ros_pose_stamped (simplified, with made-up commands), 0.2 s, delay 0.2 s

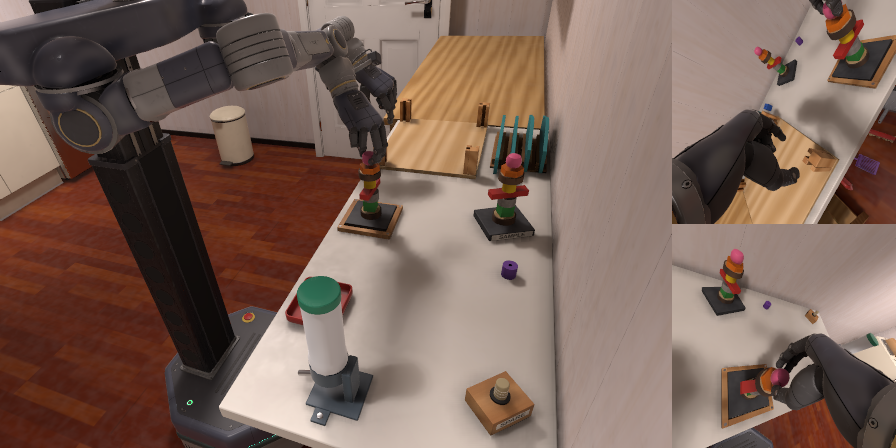R 451 106 174, 0 0 -100, 81 -59 0, 26, tips 14 26 125, 24 66 126, 6 66 125, -10 41 56, -22 42 51. L 403 361 153, 9 19 -98, -90 43 0, 30, tips 15 -16 125, 15 -78 126, 6 -43 74, -10 -40 66, -22 -39 59. Base. Camera 719 -700 609, -33 74 -59, 93 36 -8
right_pose: {position: {x: 0.4506, y: 0.1056, z: 0.1739}, orientation: {x: 0.892, y: 0.451, z: 0.001, w: 0.001}}
right_gripper: {position: 0.0255}
right_thumb: {thumb_x: 0.0145, thumb_y: 0.0256, thumb_z: 0.1245}
right_index: {index_x: 0.0240, index_y: 0.0661, index_z: 0.1256}
right_middle: {middle_x: 0.0060, middle_y: 0.0662, middle_z: 0.1248}
right_ring: {ring_x: -0.0102, ring_y: 0.0415, ring_z: 0.0561}
right_little: {little_x: -0.0219, little_y: 0.0416, little_z: 0.0509}
left_pose: {position: {x: 0.4026, y: 0.3607, z: 0.1532}, orientation: {x: -0.533, y: 0.840, z: 0.056, w: 0.090}}
left_gripper: {position: 0.0300}
left_thumb: {thumb_x: 0.0148, thumb_y: -0.0157, thumb_z: 0.1245}
left_index: {index_x: 0.0151, index_y: -0.0781, index_z: 0.1258}
left_middle: {middle_x: 0.0064, middle_y: -0.0432, middle_z: 0.0743}
left_ring: {ring_x: -0.0097, ring_y: -0.0403, ring_z: 0.0658}
left_little: {little_x: -0.0216, little_y: -0.0393, little_z: 0.0592}
base: {forward: 0.0000, left: 0.0000, turn_left: 0.000}

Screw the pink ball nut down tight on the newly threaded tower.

right_pose: {position: {x: 0.4504, y: 0.1054, z: 0.1732}, orientation: {x: 0.658, y: 0.753, z: -0.002, w: -0.002}}
right_gripper: {position: 0.0364}
right_thumb: {thumb_x: 0.0144, thumb_y: 0.0207, thumb_z: 0.1246}
right_index: {index_x: 0.0241, index_y: 0.0721, index_z: 0.1255}
right_middle: {middle_x: 0.0060, middle_y: 0.0722, middle_z: 0.1247}
right_ring: {ring_x: -0.0102, ring_y: 0.0405, ring_z: 0.0621}
right_little: {little_x: -0.0209, little_y: 0.0396, little_z: 0.0559}
left_pose: {position: {x: 0.4025, y: 0.3602, z: 0.1532}, orientation: {x: -0.533, y: 0.840, z: 0.057, w: 0.090}}
left_gripper: {position: 0.0301}
left_thumb: {thumb_x: 0.0150, thumb_y: -0.0151, thumb_z: 0.1245}
left_index: {index_x: 0.0151, index_y: -0.0782, index_z: 0.1258}
left_middle: {middle_x: 0.0064, middle_y: -0.0432, middle_z: 0.0745}
left_ring: {ring_x: -0.0097, ring_y: -0.0402, ring_z: 0.0658}
left_little: {little_x: -0.0208, little_y: -0.0389, little_z: 0.0593}
